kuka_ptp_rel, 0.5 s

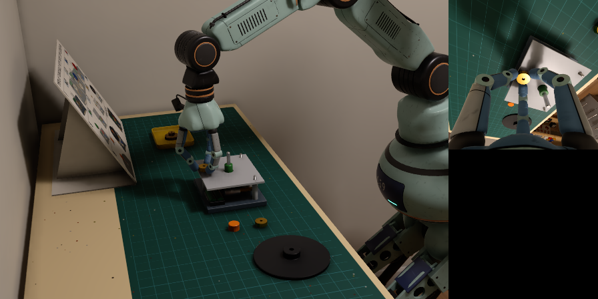R joints -14 33 70 -3 67 -160, 561 138 77, -1 0 -100, -100 9 1, 23, tips 0 -19 147, 17 10 147, -17 9 147. Torso joints 187. Base. Camera 779 1306 621, -20 -90 -40, -97 23 -3

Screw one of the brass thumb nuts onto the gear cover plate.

PTP_REL {A1 -0.10, A2 0.16, A3 -0.21, A4 -0.26, A5 0.20, A6 -2.72}
GRIP(3.7)
SET_thumb({thumb_x 0.0, thumb_y 18.1, thumb_z -11.0})
SET_index({index_x -24.1, index_y -14.2, index_z -16.2})
SET_middle({middle_x 22.5, middle_y -13.4, middle_z -16.2})
